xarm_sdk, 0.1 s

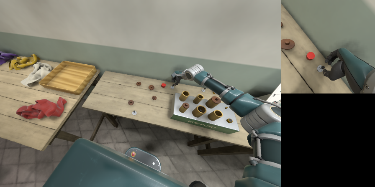R 672 -45 67, 0 0 -100, 89 46 0, 23, tips 15 28 124, 24 66 125, 6 65 125, -10 40 66, -21 39 59. Base. Camera 122 24 619, 53 21 -82, 36 -93 0
arm.set_servo_cartesian([671.6, -45.4, 67.3, -180.0, -0.2, 117.7])
arm.set_gripper_position(202)
arm.move_thumb(14.9, 28.0, 124.2)
arm.move_index(23.5, 66.0, 125.5)
arm.move_middle(6.2, 65.4, 125.0)
arm.move_ring(-9.8, 40.0, 66.3)
arm.move_little(-21.0, 39.1, 59.3)
base.move(0.0, 0.0, 0.0)

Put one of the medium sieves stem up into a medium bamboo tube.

arm.set_servo_cartesian([673.4, -45.1, 60.6, -180.3, 0.0, 117.6])
arm.set_gripper_position(200)
arm.move_thumb(15.0, 28.4, 124.3)
arm.move_index(24.3, 65.5, 125.4)
arm.move_middle(6.2, 65.5, 125.1)
arm.move_little(-21.6, 39.2, 58.9)
base.move(0.0, -0.3, 0.0)
